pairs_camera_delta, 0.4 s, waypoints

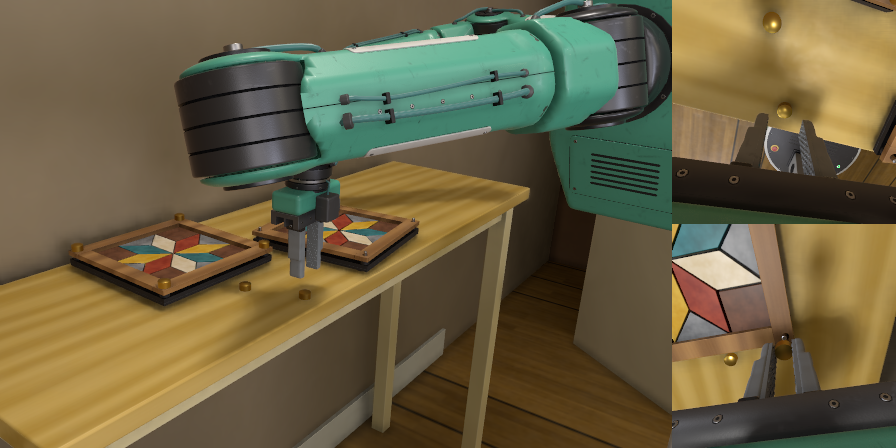R -34 -88 1304, -4 94 33, -88 -19 44, 17. L -45 59 945, -4 95 32, 51 -26 82, 33. Base. Camera 1280, 4 -94 -33

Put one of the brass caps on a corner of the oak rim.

R: position x=+0 y=+3 z=+2 grip=-17 | L: position x=+1 y=+4 z=+2 | base forward=+0 left=+0 turn_left=+0.0
